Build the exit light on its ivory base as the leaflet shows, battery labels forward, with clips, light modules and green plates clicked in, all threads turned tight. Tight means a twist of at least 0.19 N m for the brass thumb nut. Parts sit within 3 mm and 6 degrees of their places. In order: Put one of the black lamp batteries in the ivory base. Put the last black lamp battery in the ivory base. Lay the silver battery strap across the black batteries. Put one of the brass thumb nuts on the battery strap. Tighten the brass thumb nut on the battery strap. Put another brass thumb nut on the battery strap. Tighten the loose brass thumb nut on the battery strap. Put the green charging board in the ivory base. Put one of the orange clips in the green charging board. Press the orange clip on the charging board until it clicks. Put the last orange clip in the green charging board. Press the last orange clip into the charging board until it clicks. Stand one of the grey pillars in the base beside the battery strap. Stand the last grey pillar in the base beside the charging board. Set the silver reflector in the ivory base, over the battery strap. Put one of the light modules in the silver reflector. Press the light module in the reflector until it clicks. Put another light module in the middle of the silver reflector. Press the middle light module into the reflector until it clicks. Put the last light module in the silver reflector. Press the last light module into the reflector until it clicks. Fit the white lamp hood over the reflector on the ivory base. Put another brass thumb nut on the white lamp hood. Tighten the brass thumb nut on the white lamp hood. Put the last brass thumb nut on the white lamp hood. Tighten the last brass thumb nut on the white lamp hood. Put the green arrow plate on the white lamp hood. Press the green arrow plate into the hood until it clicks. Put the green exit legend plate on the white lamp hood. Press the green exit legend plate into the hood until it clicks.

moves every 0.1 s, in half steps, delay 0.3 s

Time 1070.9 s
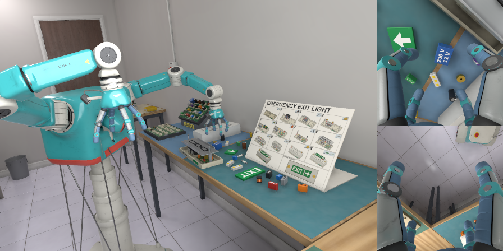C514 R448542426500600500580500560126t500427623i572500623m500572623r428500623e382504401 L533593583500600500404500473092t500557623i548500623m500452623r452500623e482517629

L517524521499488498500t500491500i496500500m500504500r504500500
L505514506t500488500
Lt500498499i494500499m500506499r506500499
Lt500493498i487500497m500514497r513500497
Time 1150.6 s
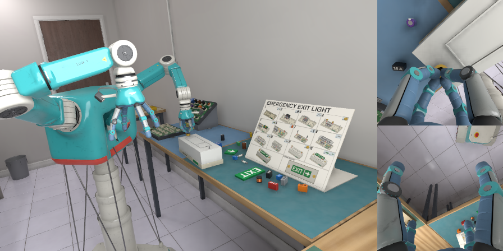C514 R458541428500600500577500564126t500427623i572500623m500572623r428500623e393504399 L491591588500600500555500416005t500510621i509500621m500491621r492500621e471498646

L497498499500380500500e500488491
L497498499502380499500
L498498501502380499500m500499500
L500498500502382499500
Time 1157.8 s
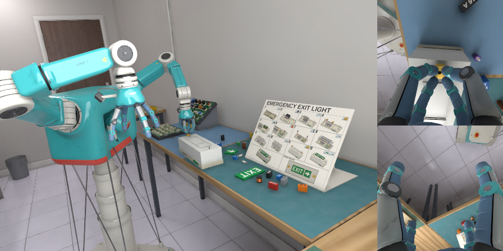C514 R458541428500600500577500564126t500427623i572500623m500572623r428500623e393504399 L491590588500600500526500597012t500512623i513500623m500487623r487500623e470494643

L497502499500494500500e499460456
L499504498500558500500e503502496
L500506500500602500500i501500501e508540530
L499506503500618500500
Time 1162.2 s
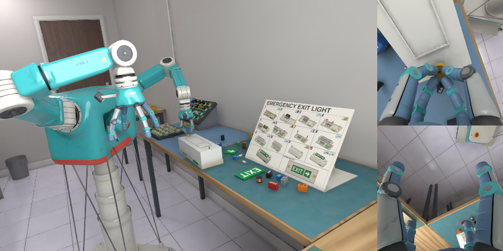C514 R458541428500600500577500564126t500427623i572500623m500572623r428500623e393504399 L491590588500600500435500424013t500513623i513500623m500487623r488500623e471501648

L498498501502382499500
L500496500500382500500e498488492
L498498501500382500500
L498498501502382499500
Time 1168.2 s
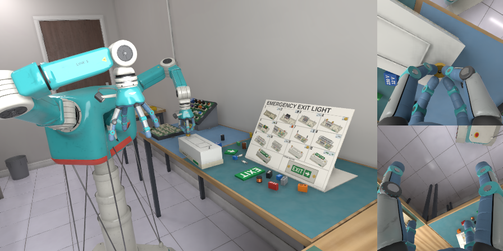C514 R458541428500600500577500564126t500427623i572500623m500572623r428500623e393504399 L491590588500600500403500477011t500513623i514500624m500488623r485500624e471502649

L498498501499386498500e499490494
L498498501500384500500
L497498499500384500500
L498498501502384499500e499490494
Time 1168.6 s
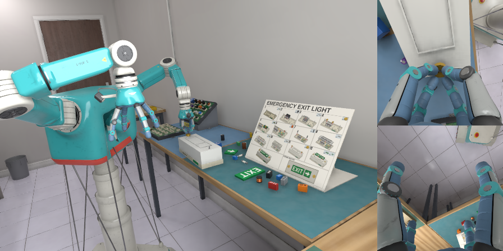C514 R458542428500600500577500564126t500427623i572500623m500572623r428500623e393504399 L491590588500600500453500412011t500513623i513500623m500488623r487500624e471501648

L498498501502386499500
L499496498500386500500
L500496500500386500500e499490494
L499498503502386499500
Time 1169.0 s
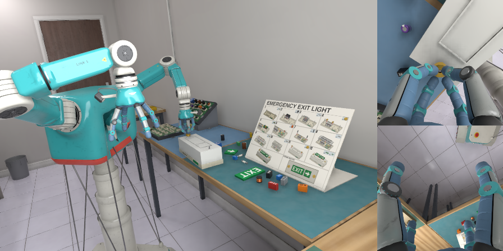C514 R458542428500600500577500564126t500427623i572500623m500572623r428500623e393504399 L491590588500600500537500407011t500513623i513500623m500488623r487500623e471499647

L497498499502386499500
L499498498500386500500e500490491
L498498501500386500500
L498498501502384499500
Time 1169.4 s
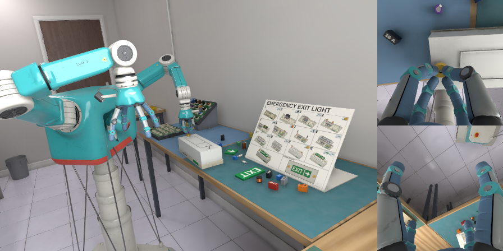C514 R458541428500600500577500564126t500427623i572500623m500572623r428500623e393504399 L491590588500600500594500467011t500513623i513500623m500488623r487500623e470497646

L498498501502386499500e499488489
L500500500500386500500
L500502500499386498500
L498506501502392499500e504490485
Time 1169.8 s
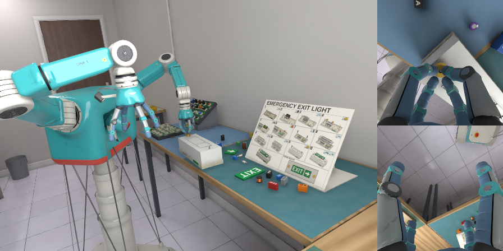C514 R458541428500600500577500564126t500427623i572500623m500572623r428500623e393504399 L491590588500600500586500550011t500513623i513500623m500488623r487500623e470495644

L498506501500462500500
L500506500500554500500
L498506501500602500500
L498504501500614500500e504514507
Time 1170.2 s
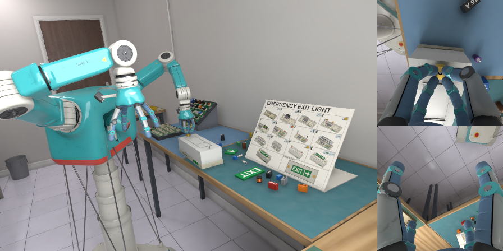C514 R458541428500600500577500564126t500427623i572500623m500572623r428500623e393504399 L491591588500600500517500599011t500513623i513500624m500488623r488500623e471493641

L498504501501616502500i498500499m500499501r498500501
L498504501501618502500
L498504501498618501500e503512505
L498504501498616501500
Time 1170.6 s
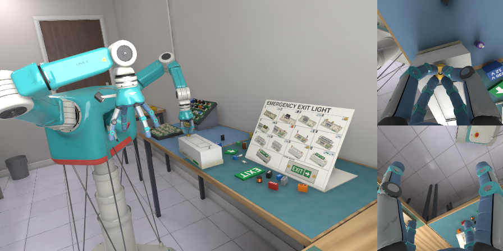C514 R458541428500600500577500564126t500427623i572500623m500572623r428500623e393504399 L491591588501600500570500571011t500513623i514500624m500488623r488500623e471495643

L498504501500618500500i497500498m500498501r497500501
L498504501500618500500
L500504500500618500500e504510503
L500504500498616501500i496500499r496500502
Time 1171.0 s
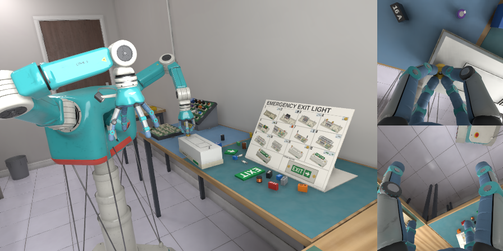C514 R458541428500600500577500564126t500427623i572500623m500572623r428500623e393504399 L491591588500600500600500493011t500513623i514500624m500488623r489500622e471497644

L500504500498618501500i496500499m500498502
L498504501500616500500i495500498m500498502e503510501
L497506499500618500500r496500502
L497506499498618501500m500497502
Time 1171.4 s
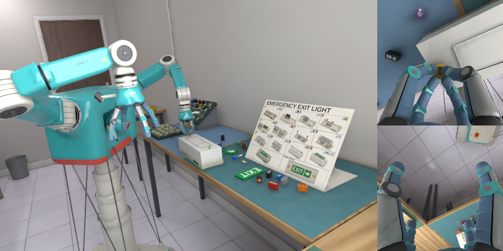C514 R458541428500600500577500564126t500427623i572500623m500572623r428500623e393504399 L491591588500600500560500420011t500513623i514500623m500488622r488500622e471499646

L498506501498616501500e502510504
L498506501498616501500i494500497r496500502
L498506501501618502500
L498506501499618503500e504510503
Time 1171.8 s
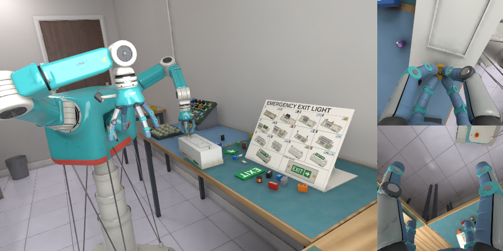C514 R458542428500600500577500564126t500427623i572500623m500572623r428500623e393504399 L491591588500600500478500402011t500513623i514500624m500488623r488500623e471501647

L496506502498618501500i494500497r496500502
L496506502498616501500
L499506503501618502500r496500502e503508501
L500506500501618502500i501500501m500496502
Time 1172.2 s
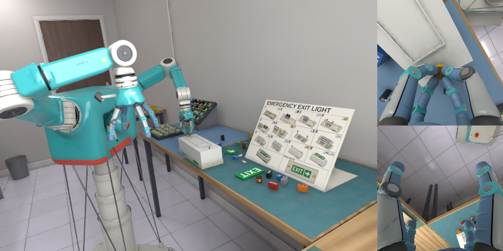C514 R458541428500600500577500564126t500427623i572500623m500572623r428500623e393504399 L491591588500600500412500453011t500513623i514500623m500488623r488500623e471502648

L499506498498618501500i503500502r498500501
L496504500498614501500i504500502r502500499e502510504
L496504502501578502500m500494503
L496504502501534502500m500493503
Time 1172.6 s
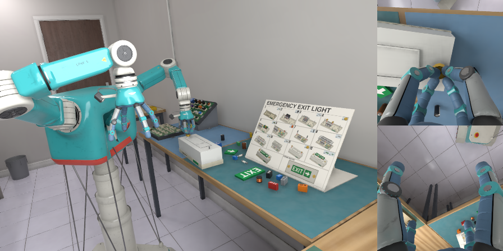C514 R458542428500600500577500564126t500427623i572500623m500572623r428500623e393505399 L491592588500600500407500536010t500513623i509500621m500489622r485500624e471503648

Li503500501
hold
L496504500t500503500i506500501m500490503r499500499
L496500500t500511500i516500501m500480502r490500499
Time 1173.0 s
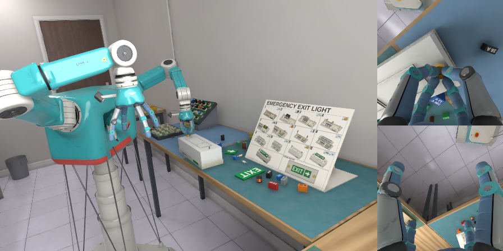C514 R458541428500600500577500564126t500427623i572500623m500572623r428500623e393504399 L491592588500600500440500580010t500512623i511500622m500489622r486500624e471504649

L495494498501498502500t500511500i518500501m500477502r489500500
L496494500500468500500m500477502
L498494501500428500500i503500500m500496500e498492496
L498496501500408500500i498500500m500506499
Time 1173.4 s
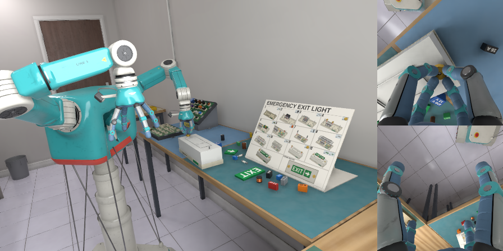C514 R458542428500600500577500564126t500427623i572500623m500572623r428500623e393504399 L491592588500600500441500580017t500516623i516500622m500486622r485500623e471504649

L499496498502402499500
L498498501502402499500i498500500m500506499
L498498501500402500500e500494496
L498504501500400500500i499500500
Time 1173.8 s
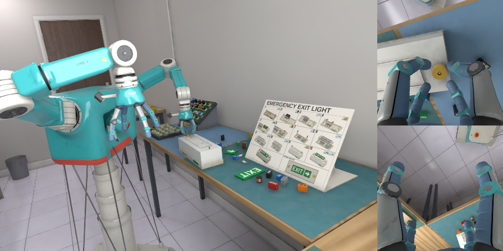C514 R458541428500600500577500564126t500427623i572500623m500572623r428500623e393504399 L490591588500600500412500547041t500524623i527500623m500470624r476500623e471503649

L500512500500404500500
L498516501500436500500
L498514501500474500500
L498506501
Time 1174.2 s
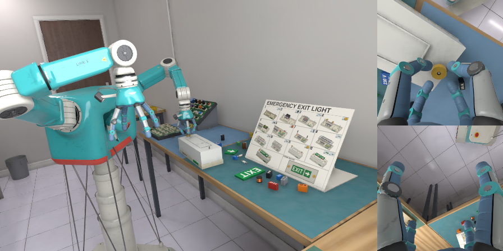C514 R458541428500600500577500564126t500427623i572500623m500572623r428500623e393504399 L490591588500600500403500475035t500524623i525500623m500475623r476500623e471502648

hold
hold
L502498499t500495500i495500500m500505500r505500500
hold
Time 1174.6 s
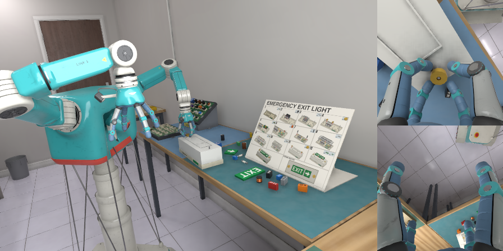C514 R458541428500600500577500564126t500427623i572500623m500572623r428500623e393504399 L490594588499600500414499448035t500524623i524500623m500476623r476500623e472504648

L502498499t500495500i495500500m500505500r506500500
L500498500500498500500t500495500i495500500m500505500r506500500e501494493
Lt500495500i495500500m500505500r506500500
Lt500500499i495500500m500505500r501500500
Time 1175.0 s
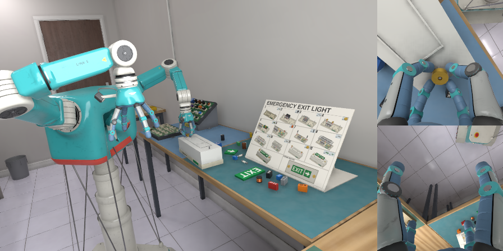C514 R458541428500600500577500564126t500427623i572500623m500572623r428500623e393504399 L491594588499600500414499448026t500519623i520500623m500480623r480500623e472504647

L498500501500502500500t500493497i491500496m500510496r512500495
L498500501500504500500t500480488i473500483m500527482r529500481
L498500501500516500500t500469478i462500466m500539466r541500464
L498500501500530500500t500468475i459500461m500541461r544500458
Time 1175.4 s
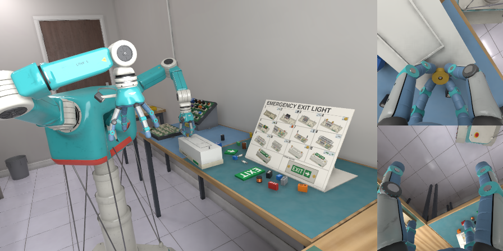C514 R458541428500600500577500564126t500427623i572500623m500572623r428500623e393504399 L491594588500600500415500448023t500519624i517500624m500482624r481500624e472503647

L498498501499536498500i460500463m500540463r541500461
L498498501499538498500r541500462
L500498500500538500500t500470477
L500498500500536500500
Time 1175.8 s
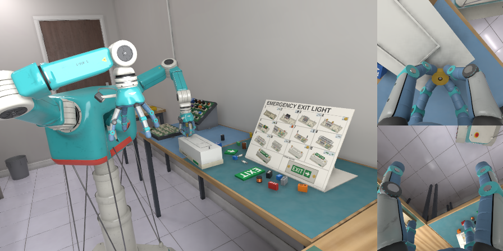C514 R458541428500600500577500564126t500427623i572500623m500572623r428500623e393504399 L491595588500600500408500461018t500516622i516500622m500484622r484500622e473503647

L500498500500528500500
L500498500500520500500
L500498500500516500500
L500498500500514500500
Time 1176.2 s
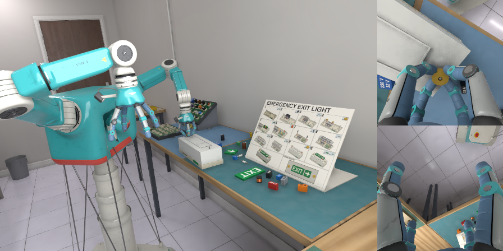C514 R458541428500600500577500564126t500427623i572500623m500572623r428500623e393504399 L491595588500600500401500486018t500516622i516500622m500484622r484500622e473504647

L500498500500514500500
L500498500500514500500
L500498500500500500500
L500498500500494500500
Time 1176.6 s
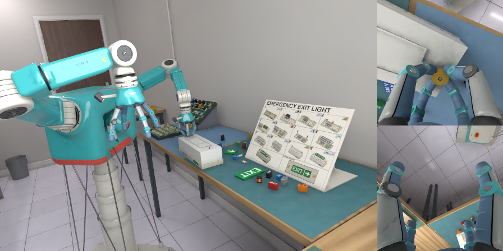C514 R458541428500600500577500564126t500427623i572500623m500572623r428500623e393504399 L491595588500600500400500496018t500516622i516500622m500484622r484500622e473504647

hold
hold
hold
L500498500500500500500t500473481i464500470m500536470r537500469
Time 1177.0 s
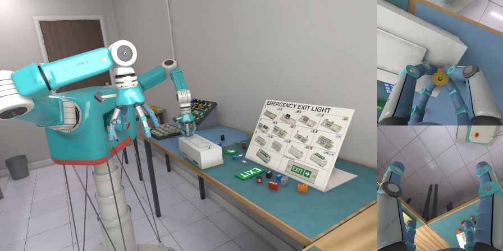C514 R458541428500600500577500564126t500427623i572500623m500572623r428500623e393504399 L491595588500600500400500497018t500516622i515500622m500484622r484500622e473505647

Lt500488493i482500490m500518490r518500490
Lt500501500i500500501m500500501r500500501
Lt500502500i502500500m500498500r499500500
L498498501t500502500i503500500m500497500r498500500
L498498501500498500500t500503499i503500499m500497499r497500499
L499486503500488500500t500510500i511500500m500489500r489500500
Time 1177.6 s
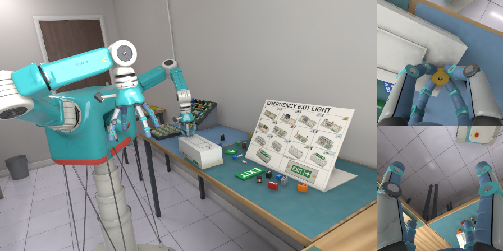C514 R458541428500600500577500564126t500427623i572500623m500572623r428500623e393504399 L491595588500600500400500496022t500518623i517500623m500483623r482500623e473505647

L502472504500474500500t500513500i514500500m500487500r485500499
L508460507500454500500t500510501i511500501r489500500
L512454512501438502500
L520462519501428502500e483480511
